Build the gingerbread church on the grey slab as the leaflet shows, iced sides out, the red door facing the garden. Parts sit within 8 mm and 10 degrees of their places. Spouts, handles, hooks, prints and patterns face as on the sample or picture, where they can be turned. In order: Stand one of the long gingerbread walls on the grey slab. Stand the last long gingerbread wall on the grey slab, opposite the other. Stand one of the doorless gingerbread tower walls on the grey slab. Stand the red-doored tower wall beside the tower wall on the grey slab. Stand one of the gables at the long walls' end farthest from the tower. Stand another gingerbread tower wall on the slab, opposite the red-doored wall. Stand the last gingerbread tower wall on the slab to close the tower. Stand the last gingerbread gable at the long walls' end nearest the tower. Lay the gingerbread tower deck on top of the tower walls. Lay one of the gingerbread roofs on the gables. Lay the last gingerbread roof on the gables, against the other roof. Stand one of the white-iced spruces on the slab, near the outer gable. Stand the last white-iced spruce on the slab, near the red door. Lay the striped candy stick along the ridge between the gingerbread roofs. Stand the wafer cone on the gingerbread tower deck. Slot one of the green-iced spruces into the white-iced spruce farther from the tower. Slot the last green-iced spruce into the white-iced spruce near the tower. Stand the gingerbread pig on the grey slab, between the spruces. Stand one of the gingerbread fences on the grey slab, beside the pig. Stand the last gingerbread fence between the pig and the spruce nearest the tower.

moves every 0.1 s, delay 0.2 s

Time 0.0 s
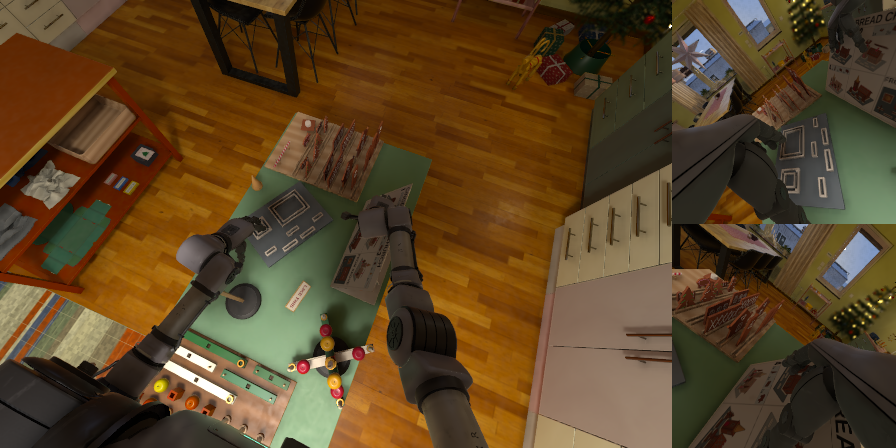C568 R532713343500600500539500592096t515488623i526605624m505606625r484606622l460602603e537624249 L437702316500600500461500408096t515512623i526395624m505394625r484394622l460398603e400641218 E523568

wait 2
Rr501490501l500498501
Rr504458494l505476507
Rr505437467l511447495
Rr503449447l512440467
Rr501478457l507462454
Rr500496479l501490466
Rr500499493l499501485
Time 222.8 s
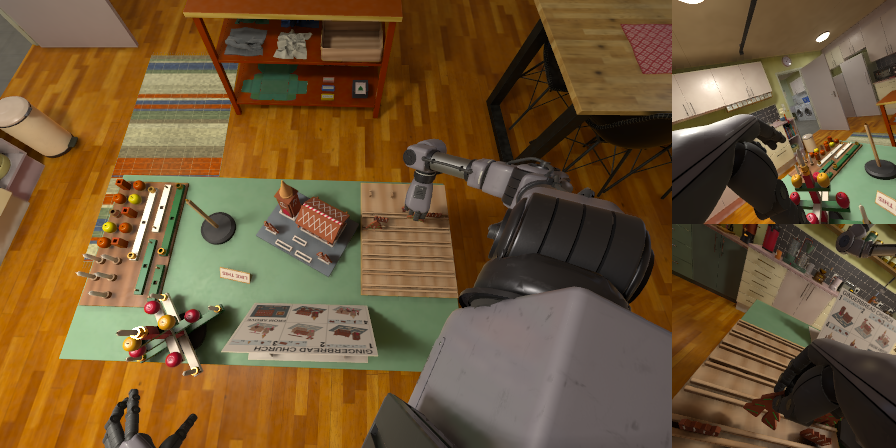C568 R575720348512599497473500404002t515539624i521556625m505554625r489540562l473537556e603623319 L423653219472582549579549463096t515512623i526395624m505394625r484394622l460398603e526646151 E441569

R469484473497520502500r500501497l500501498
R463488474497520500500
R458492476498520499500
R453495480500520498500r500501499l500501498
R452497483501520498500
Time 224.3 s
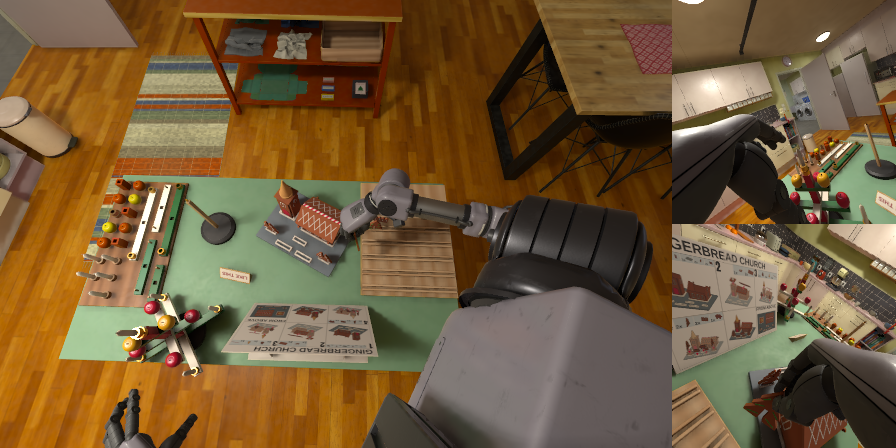C568 R516703322505600492404502474002t515539624i521556625m505554625r488542556l472539551e606634297 L423653219472582549579549463096t515512623i526395624m505394625r484394622l460398603e526646151 E441569

R475491487500519502500
R476493488500520502500
R478499491500520503500
R480504493500519503500
R484509497499518503500
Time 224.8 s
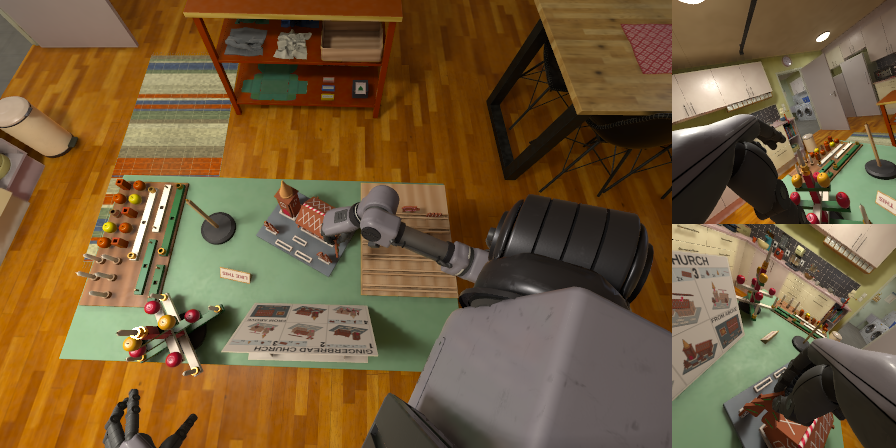C568 R502697316498600491400499509002t515539624i521556625m505554625r488542556l472539551e594645275 L423653219472582549579549463096t515512623i526395624m505394625r484394622l460398603e526646151 E441569

R487511499499517503500
R491514501499515503500
R493515501499512503500
R497514502499507502500
R499510501500503501500
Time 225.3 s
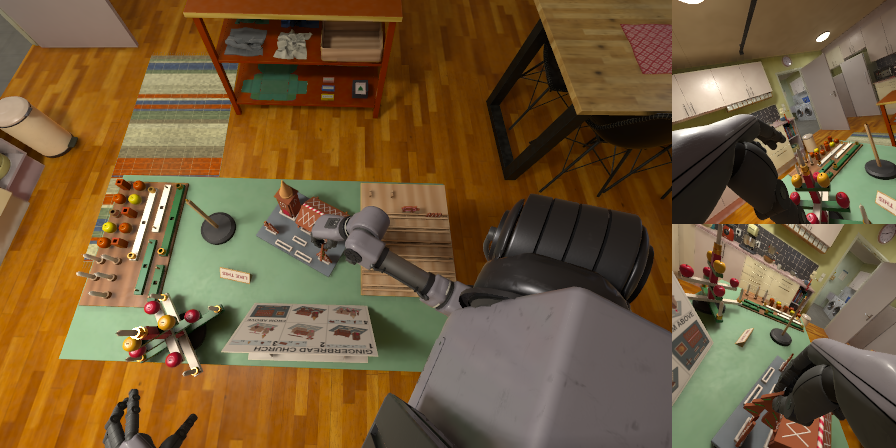C568 R494701314490599491409494540002t515539624i521556625m505554625r488542556l472539551e583649258 L423652219472582549579549463096t515512623i526395624m505394625r484394622l460398603e526646151 E441569

R500506501
hold
R500500500
hold
hold
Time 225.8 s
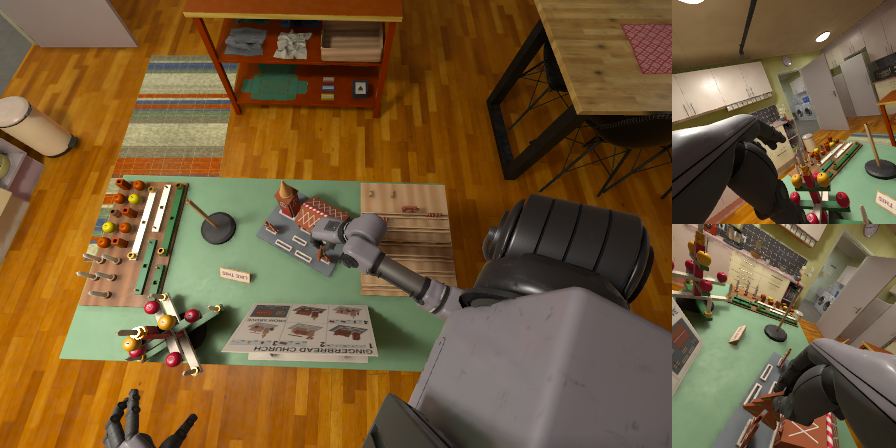C568 R493706314487599491412493546002t515539624i521556625m505554625r488542556l472539551e582649257 L423653219472582549579549463096t515512623i526395624m505394625r484394622l460398603e526646151 E441569

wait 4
R501501500502499501500
R502501500503498501500
R502502499504498502500
R502502499504498502500
R501504499
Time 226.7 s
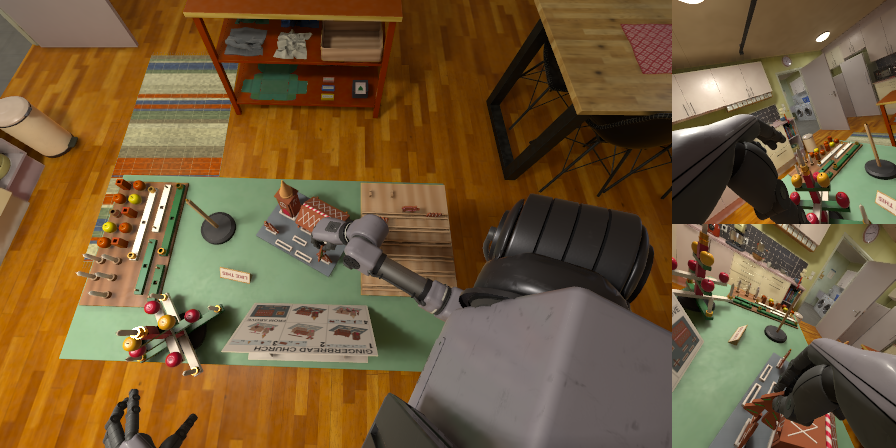C568 R493706314486599494411491544002t515539624i521556625m505554625r488542556l472539551e582649256 L423653219472582549579549463096t515512623i526395624m505394625r484394622l460398603e526646151 E441569

R501505500
R500506501501500500500
R500506500
R500508500500500500500
R500510500
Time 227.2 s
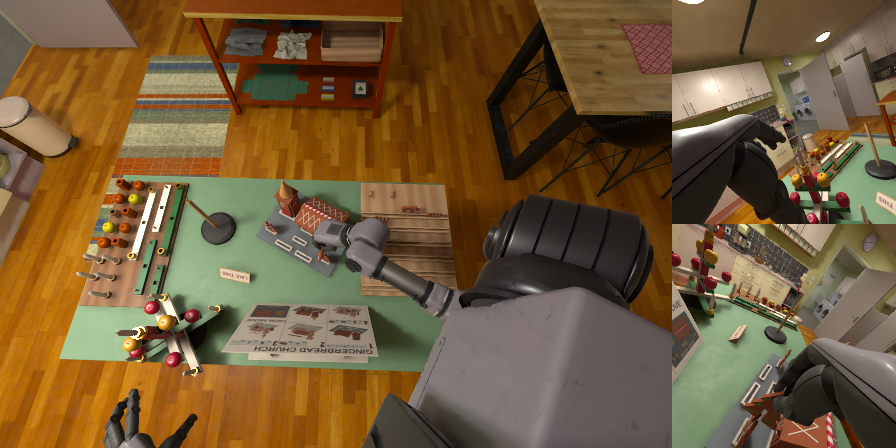C568 R494708314485599497410488543002t515539624i521556625m505554625r488542556l472539551e583648255 L423653219472582549579549463096t515512623i526395624m505394625r484394622l460398603e526646151 E441569

R500511501
R500512500
R500510500
R500509500
R499507500
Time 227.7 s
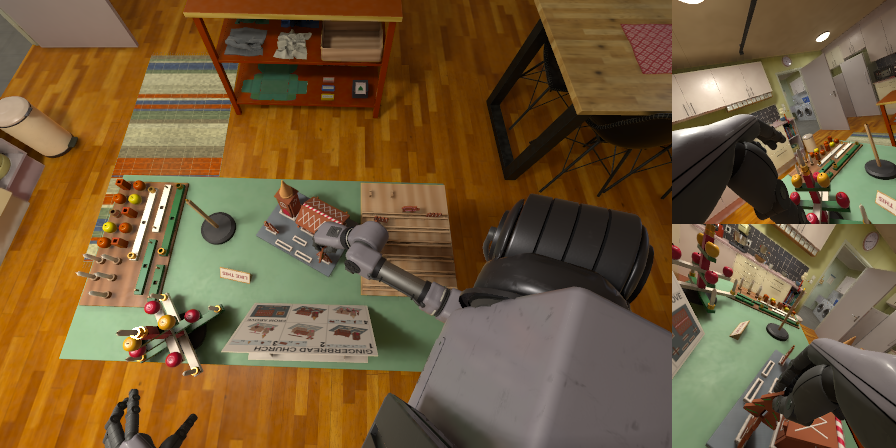C568 R494714314485599497410488543002t515539624i521556625m505554625r488542556l472539551e582649256 L423653219472582549579549463096t515512623i526395624m505394625r484394622l460398603e526646151 E441569

R500507500
R500507500
R500507500
R500508500
R500509500
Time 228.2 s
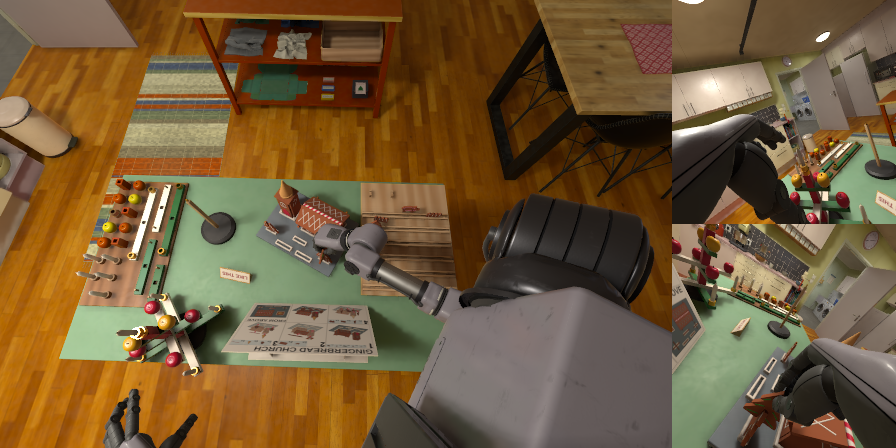C568 R493718314485599497411488543002t515539624i521556625m505554625r488542556l472539551e581649257 L423653219472582549579549463096t515512623i526395624m505394625r484394622l460398603e526646151 E441569

R500509500
R500508500
R500506500
R500504500
R500502500
